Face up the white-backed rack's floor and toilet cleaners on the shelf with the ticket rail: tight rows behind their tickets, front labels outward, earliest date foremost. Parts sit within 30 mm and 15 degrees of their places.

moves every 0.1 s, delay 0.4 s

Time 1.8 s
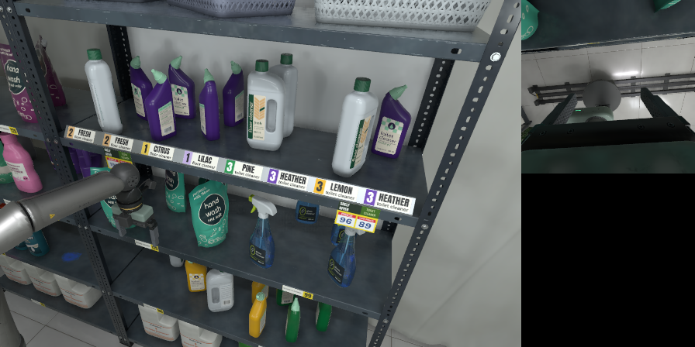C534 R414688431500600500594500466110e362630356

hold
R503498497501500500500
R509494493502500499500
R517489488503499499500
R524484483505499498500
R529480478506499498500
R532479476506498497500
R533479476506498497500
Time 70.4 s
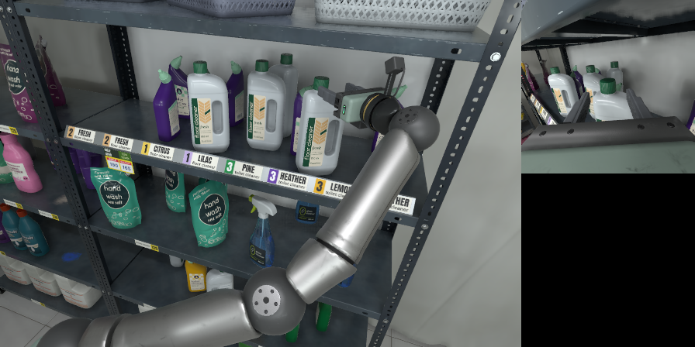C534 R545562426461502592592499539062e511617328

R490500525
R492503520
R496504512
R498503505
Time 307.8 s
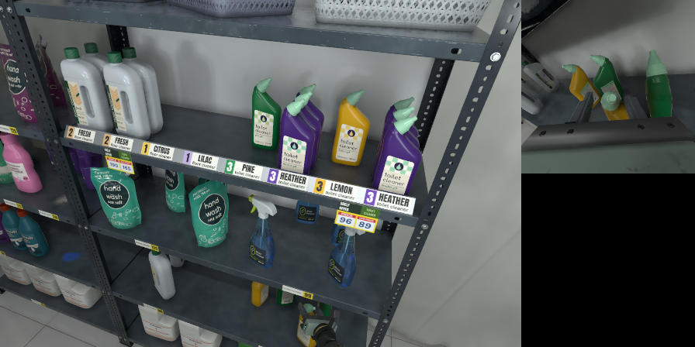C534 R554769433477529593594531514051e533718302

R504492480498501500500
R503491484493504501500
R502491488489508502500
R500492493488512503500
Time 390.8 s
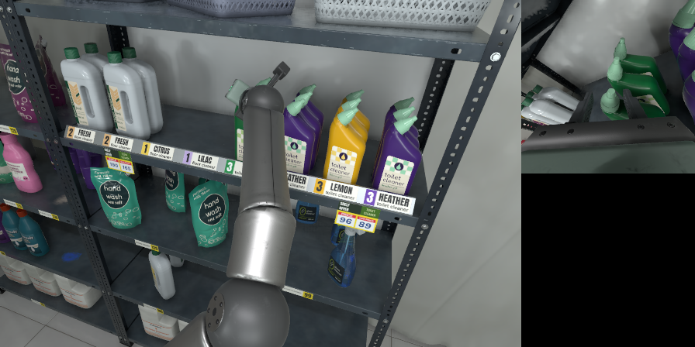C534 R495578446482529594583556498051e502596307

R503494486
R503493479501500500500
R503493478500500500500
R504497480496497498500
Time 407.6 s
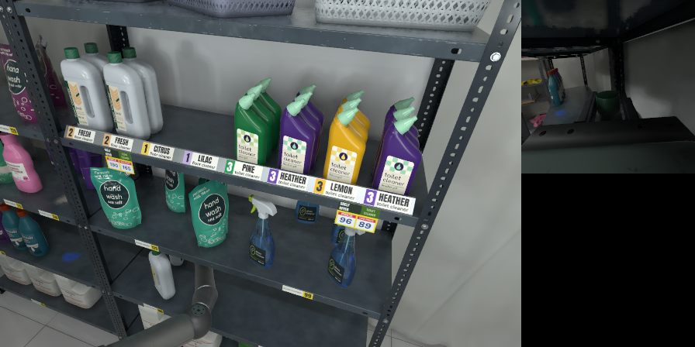C534 R407751525426490567567500574035e459741397

R519482467500495500500
R522483459501496501500
R523487455501497501500
R522489452
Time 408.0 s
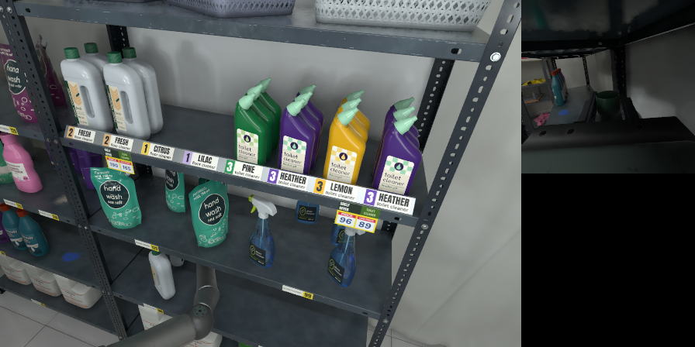C534 R409749522424490565565500576035e462739395

R521491451502500500500
R518493452501502500500
R515495453501503500500
R510495451501503500500
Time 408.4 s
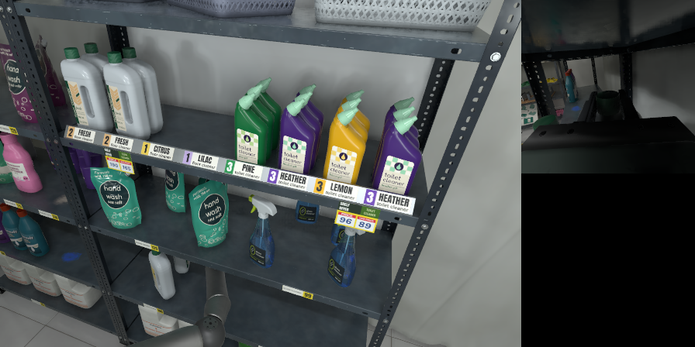C534 R419743505421490560561501579035e473735380

R506495450500503500500
R502493449500504501500
R501492450501505501500
R500489453501505501500
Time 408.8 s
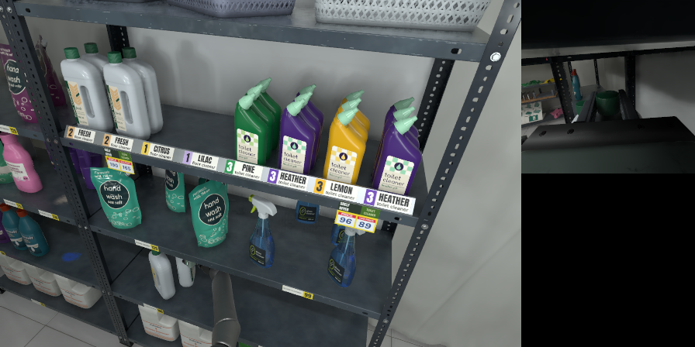C534 R428741484423490563563500578035e481734358

R500485457501504500500
R500482460501504500500
R500478463500504500500
R501472466500503500500
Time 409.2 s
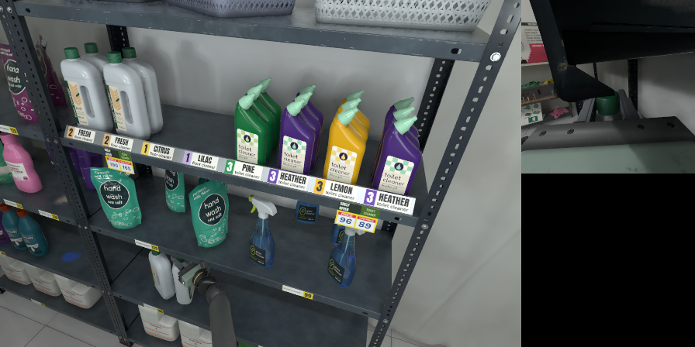C534 R430739461427490568568500573035e483734332

R502466468501503500500
R504460470501503500500
R504456471501503500500
R505453474501503500500
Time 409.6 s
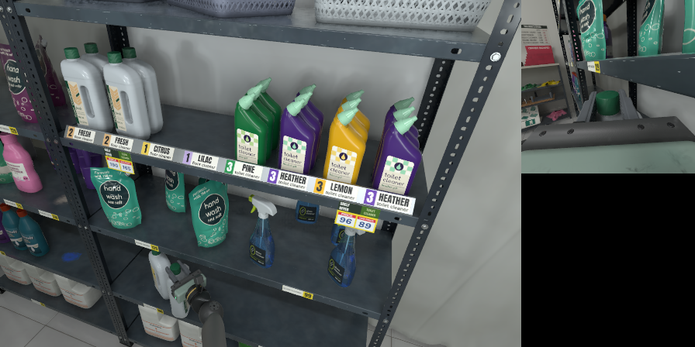C534 R431731443433490573574501568035e481729311

R506451478501503501500
R508451482501503501500
R509450485501503500500
R510449488501503500500e488469488
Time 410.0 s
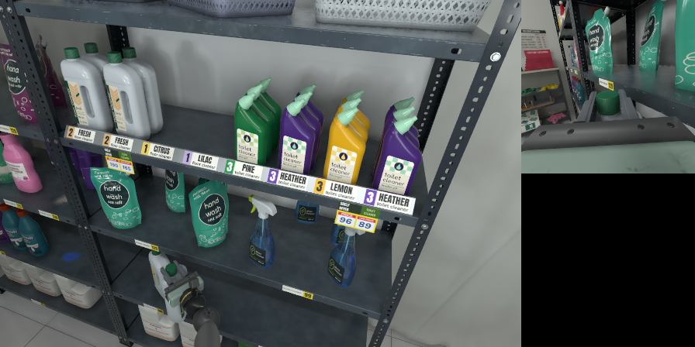C534 R433715429436490576577500564035e475718294

R510448491501503500500
R511447493501503500500
R512447494501503500500
R512447495501503500500
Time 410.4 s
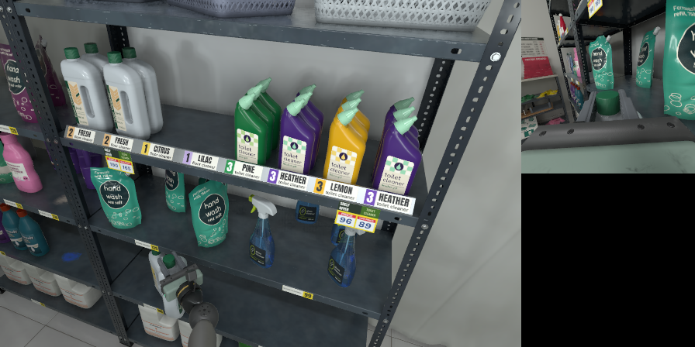C534 R437693421440490579580501560035e469705284

R512446496501504500500
R511446497501504500500e487468501
R511446497501503501500
R511446497501503501500
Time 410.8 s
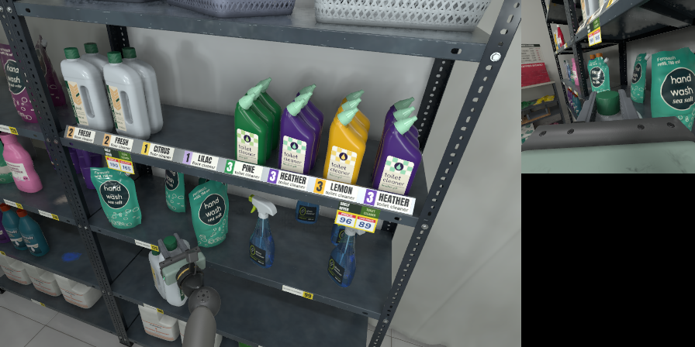C534 R441670417444490582582500557035e464691281

R511446496501504500500
R509447497501504500500
R510446498501504500500
R510446498501504500500e484469510
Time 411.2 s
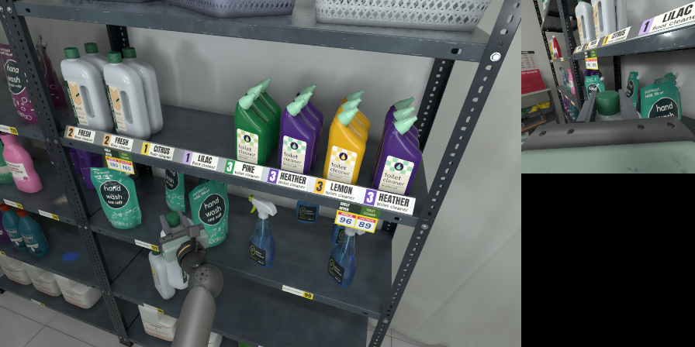C534 R446646416448490585585500552035e459676281

R509446497501505500500
R508446497501506501500
R508446497501507500500
R507446498501508500500
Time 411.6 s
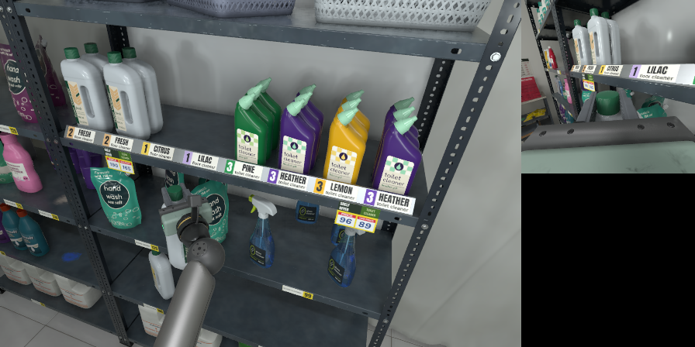C534 R451623415453490588588500547035e453663284

R507445498501509500500
R507445498501509500500
R507445498501509500500e475472523
R507445499501510501500
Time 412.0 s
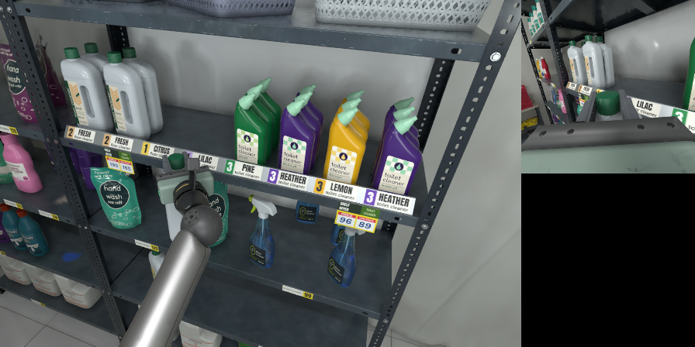C534 R455599414461490591592500540035e444650289

R506445501500511501500
R508450505500512500500
R508455511501513500500
R510462522502514500500
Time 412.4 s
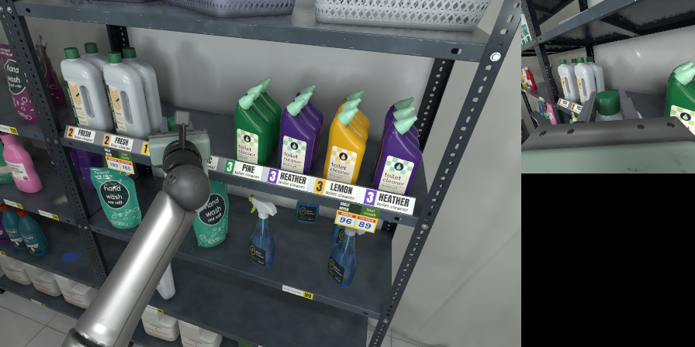C534 R458575413473490596596500527035e433637298

R512470531502514499500
R512479534501515499500
R511485533501516500500
R509490533500516500500
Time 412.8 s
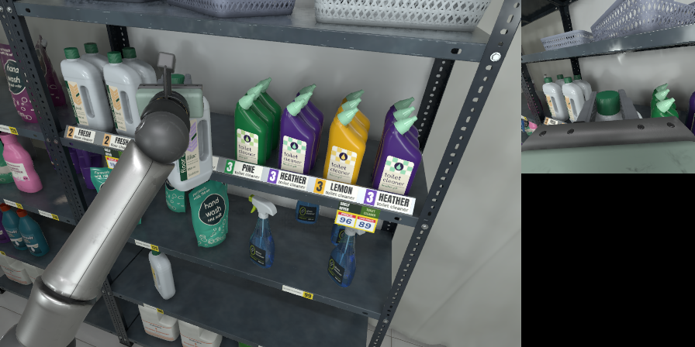C534 R461554416491492599600501509035e424626314

R508494534500518500500
R507498531500519501500
R504501528500519501500
R504504525501520500500
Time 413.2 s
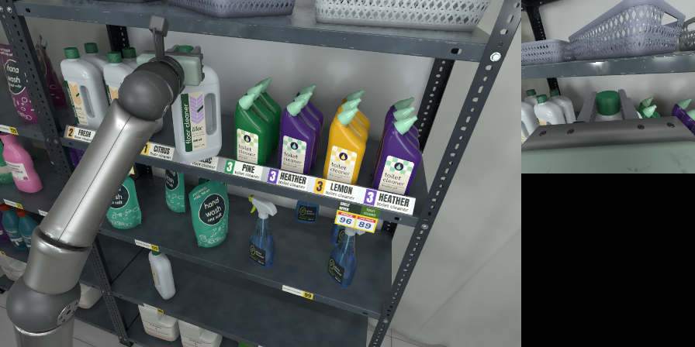C534 R465544430513491599599500487035e418621333

R503506523501519499500
R503509521501519499500
R505513520502519499500
R503514518502518499500
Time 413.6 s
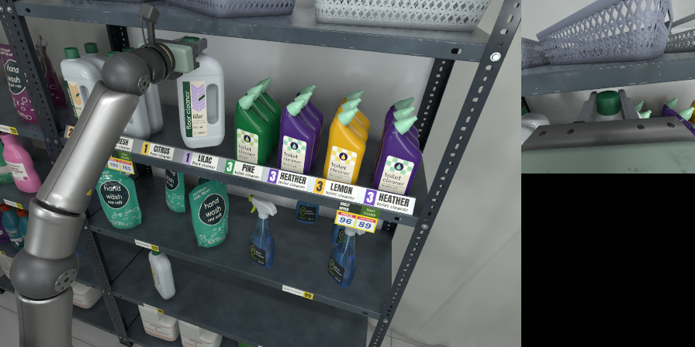C534 R467543444539492592592501461035e412620345

R504517515502518499500
R504519511501518499500
R502519505499517499500
R501517501498514500500
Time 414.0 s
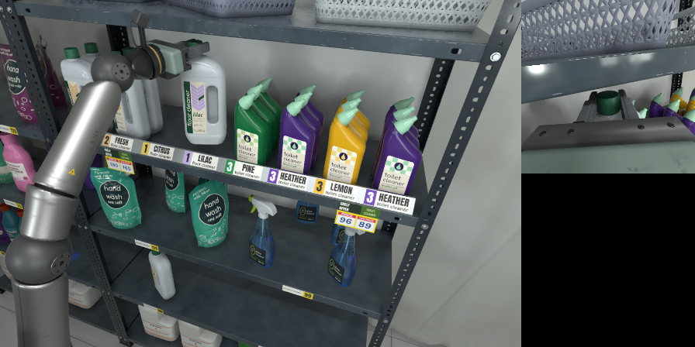C534 R468547454564490576577502436035e406619352

R500514500498509500500
R500511499499505500500
R500507498
R500504499
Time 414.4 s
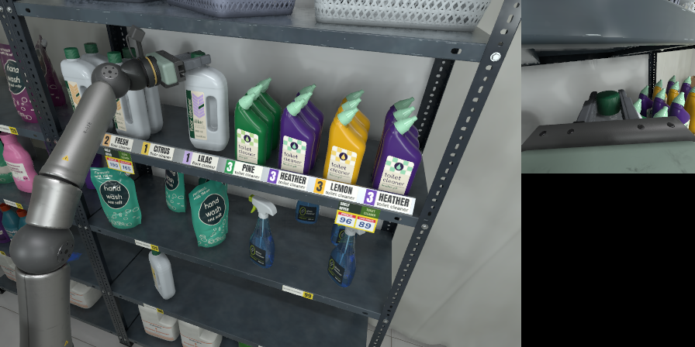C534 R469556459582489556557502418035e404620358

R500501500
hold
R500499500
hold
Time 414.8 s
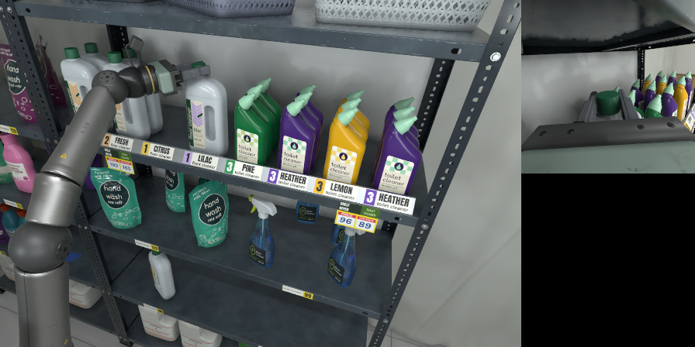C534 R469562458587490548548501413035e402620358

hold
R500501499500500499522
hold
hold
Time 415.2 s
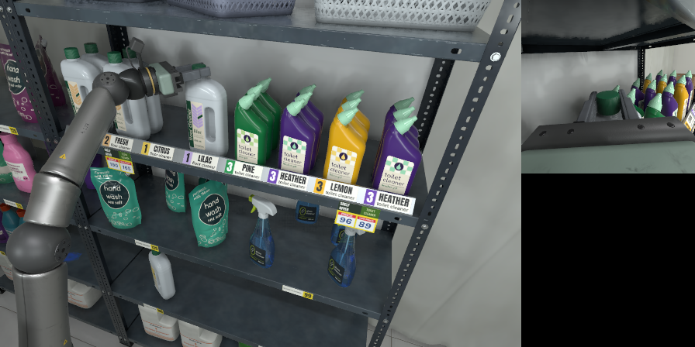C534 R469562459587490548549501413035e402620358

hold
R500500501
R500497500
R499495499
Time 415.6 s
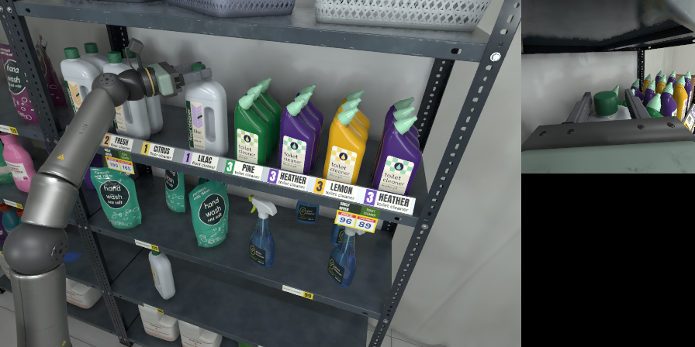C534 R469562458587489548549500413057e402620357

R493497497
R487500494
R482502490
R480503490
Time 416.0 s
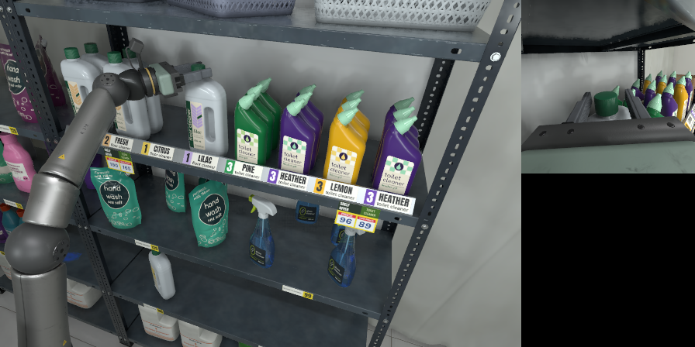C534 R469562458587489548549500413057e402620357

R475497493498503504500
R471490495496504508505
R472490496494500512500
R473491492493494513500
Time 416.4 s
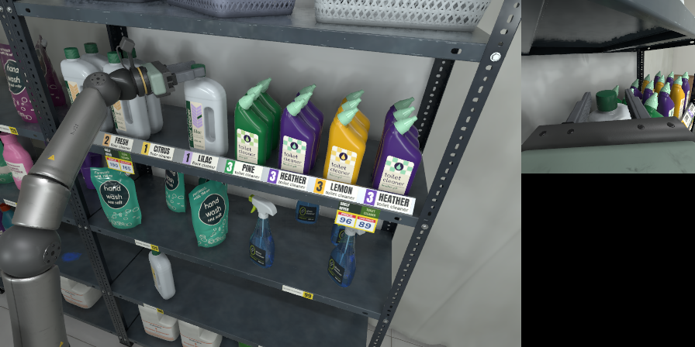C534 R464562456587489548549500413057e399619353

R477494490493490512500
R479496487493488510500
R480498486494487508500
R481498484494486507500
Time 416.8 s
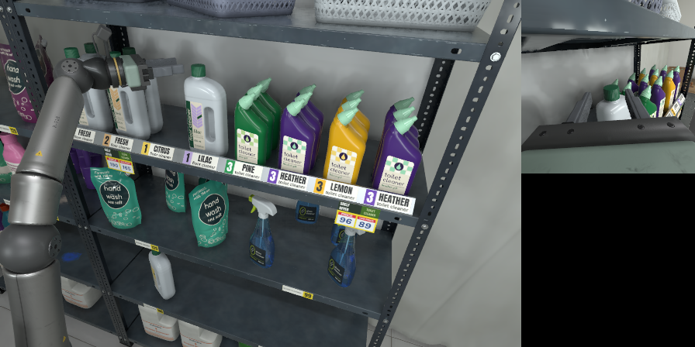C534 R452558452588501547547500412057e398620359

R482499484494486506500
R483501485495488505500
R486500486496491504500
R490500491497493502500
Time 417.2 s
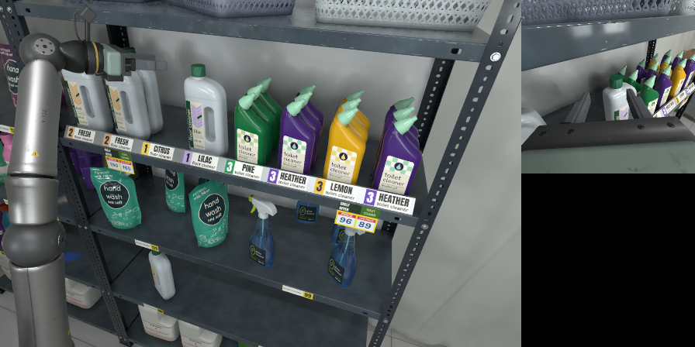C534 R443557446577520560562499421062e398620361

R496502497
hold
hold
hold
